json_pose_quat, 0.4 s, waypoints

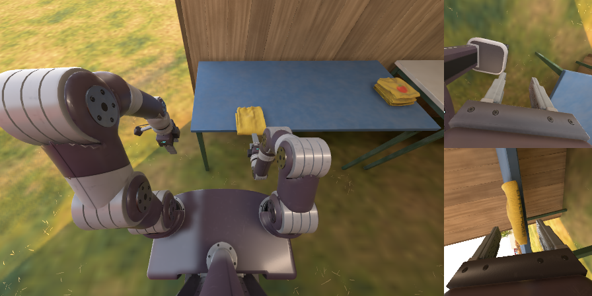R 485 -185 16, 98 1 -18, -18 0 -98, 75. L 338 210 200, 0 0 -100, 100 3 0, 50. Base. Head 0 60. Camera 8 0 753, 50 0 -87, 0 -100 0
{"right": {"position": [0.485, -0.185, 0.016], "rotation": [0.454, -0.547, 0.540, -0.451], "gripper": 0.075}, "left": {"position": [0.338, 0.210, 0.200], "rotation": [0.001, 0.696, 0.718, -0.001], "gripper": 0.050}, "base": [0.000, 0.000, 0.000], "head": [0.000, 1.047]}

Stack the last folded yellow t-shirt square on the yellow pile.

{"right": {"position": [0.515, -0.186, 0.010], "rotation": [0.453, -0.544, 0.541, -0.454]}}
